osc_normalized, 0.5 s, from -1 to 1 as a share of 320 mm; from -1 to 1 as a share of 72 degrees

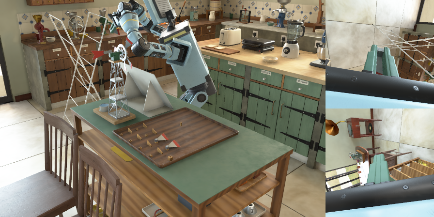R 571 -140 1330, 70 45 -56, -29 -54 -79, 0. L 519 250 1316, 55 -32 -77, 44 -68 59, 12. Base. Camera 28 2511 1692, 5 -92 -40, -100 -6 -1

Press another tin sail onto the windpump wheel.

[0.000, 0.000, 0.000, 0.000, 0.000, 0.000, 1.00, 0.000, 0.000, 0.000, 0.000, 0.000, 0.000, 1.00, 0.205, -0.170, 0.215]
